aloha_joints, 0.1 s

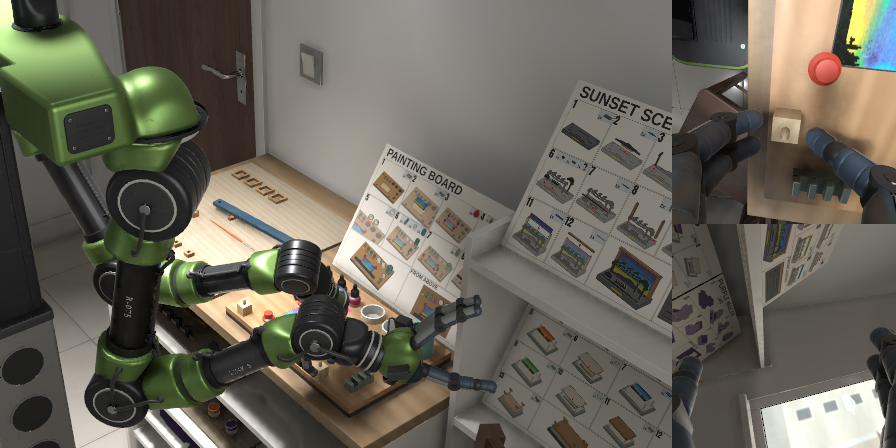R joints 46 -19 141 1 -58 -1, 397 -550 1130, 68 -69 24, -17 17 97, 126, tips 0 -75 146, 12 74 147, -12 74 147. L joints -58 18 93 -29 -91 -128, 392 -192 878, -9 0 -100, 100 0 -9, 34, tips 0 26 145, 12 -25 146, -12 -25 147. Torso joints 621. Base. Camera -433 -1213 1952, 55 66 -51, 77 -64 1
[-1.008, 0.321, 1.619, -0.505, -1.581, -2.238, 0.27, 0.000, 0.026, 0.145, 0.012, -0.025, 0.146, -0.012, -0.025, 0.147, 0.810, -0.340, 2.465, 0.014, -1.006, -0.011, 1.00, 0.000, -0.075, 0.146, 0.012, 0.074, 0.147, -0.012, 0.074, 0.147, 0.621, 0.000, 0.000, 0.000]

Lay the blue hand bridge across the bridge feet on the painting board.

[-1.006, 0.323, 1.622, -0.505, -1.585, -2.242, 0.27, 0.000, 0.026, 0.145, 0.012, -0.024, 0.146, -0.012, -0.025, 0.147, 0.810, -0.340, 2.465, 0.014, -1.006, -0.011, 1.00, 0.000, -0.075, 0.146, 0.012, 0.074, 0.147, -0.012, 0.074, 0.147, 0.621, 0.000, 0.000, 0.000]
